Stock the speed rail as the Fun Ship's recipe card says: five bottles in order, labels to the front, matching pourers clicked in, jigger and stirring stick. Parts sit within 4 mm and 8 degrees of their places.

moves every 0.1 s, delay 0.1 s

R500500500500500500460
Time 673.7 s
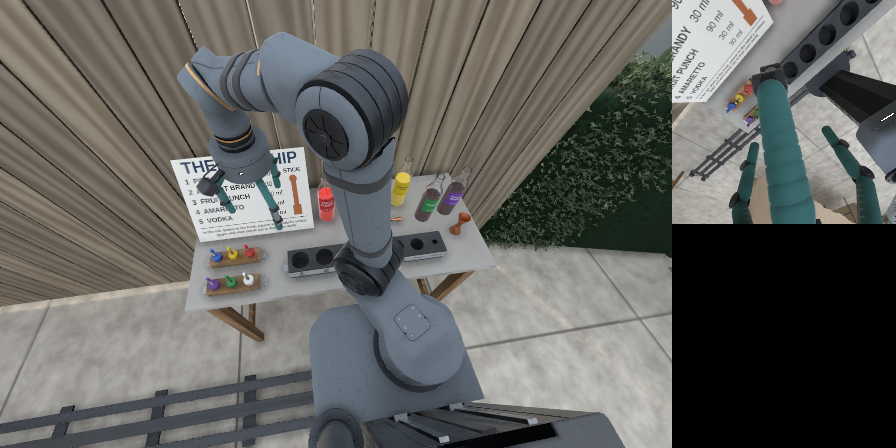C557 R456627343500600499599500516128e504541311

R508501506500500500460
R521504514500500500460
R534505522500499500460
R542506527500498500460
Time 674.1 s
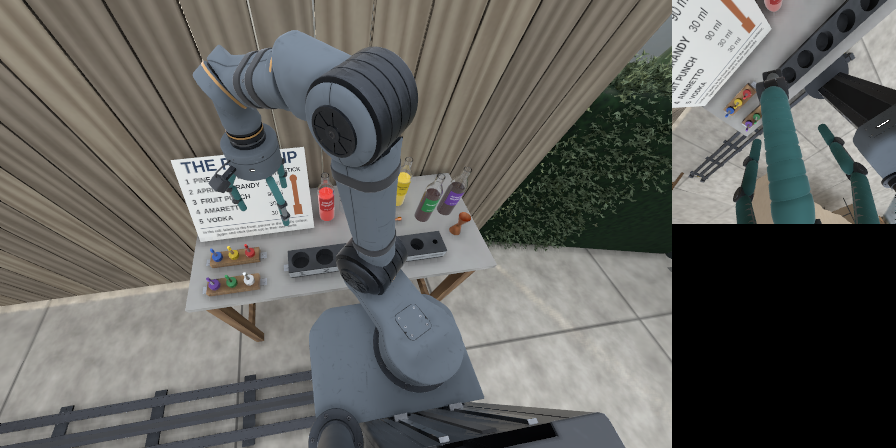C557 R462628347500600499599500516113e507541312

R545506530500498500461
R546506530
R545506530500498499500
R546506530500498499500
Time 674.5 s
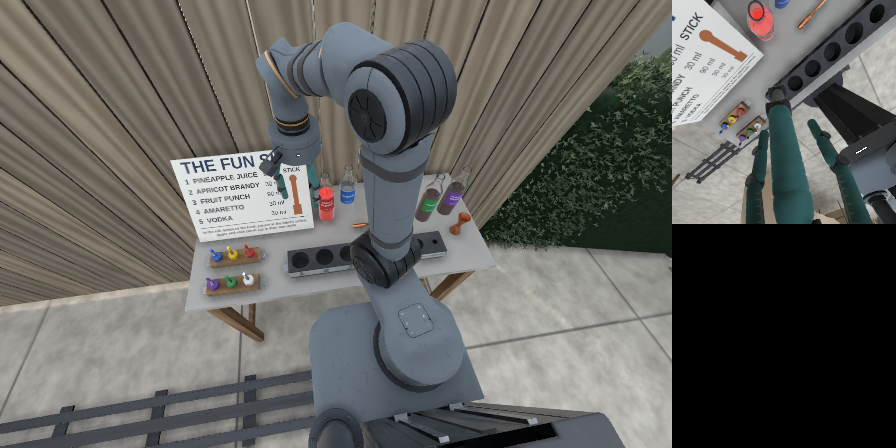C557 R481630360499600499598501519077e516541316

R545506530500498500500
R546507530500498500500
R546506530501498499500
R545506531501498499500
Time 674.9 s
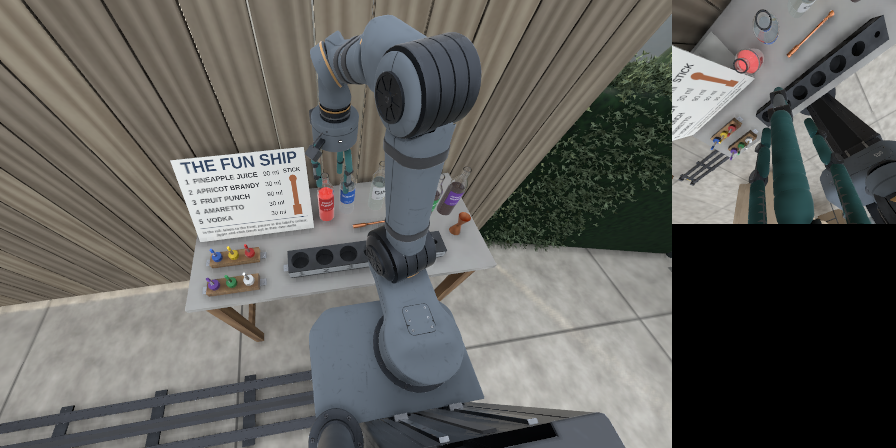C557 R501633373499600499598501522070e524542322

R545506530
R546506530500498500500
R545506530501498500500
R545506530501498499500
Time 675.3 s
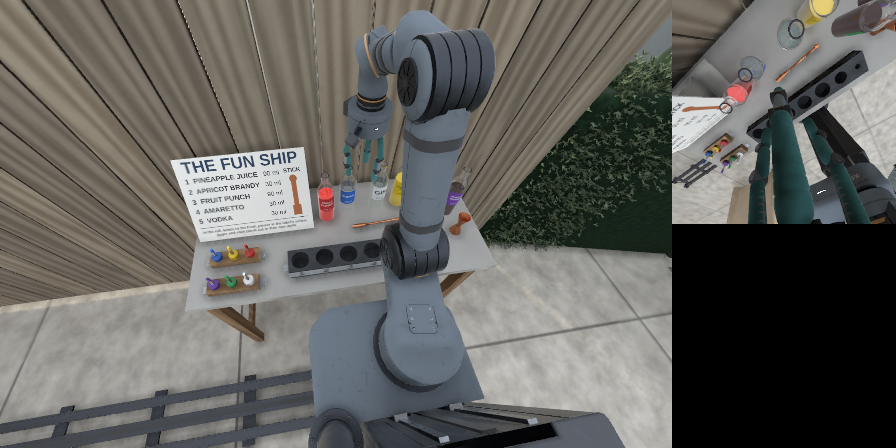C557 R521636387499600499597501525070e532544332

R546506530501498499500
R546507530501498500500
R546507530501498500500
R545507530
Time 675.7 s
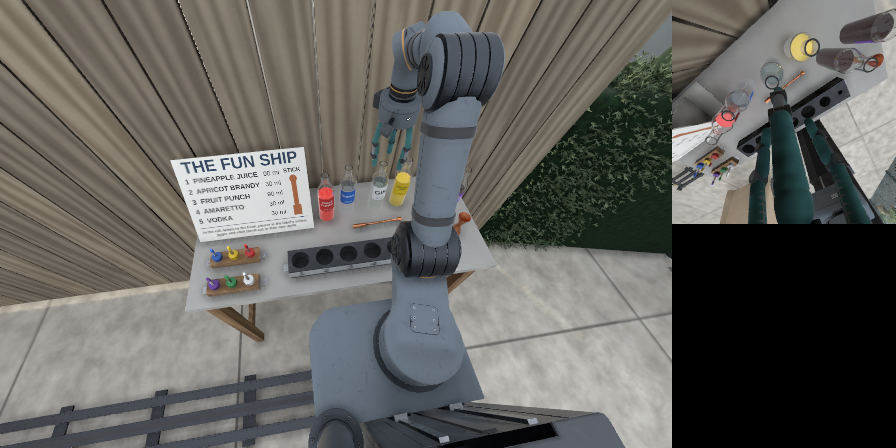C557 R541639400499600499596501528070e541548343

R542510528501499499500
R538514526501498499500
R528517520
R515517511
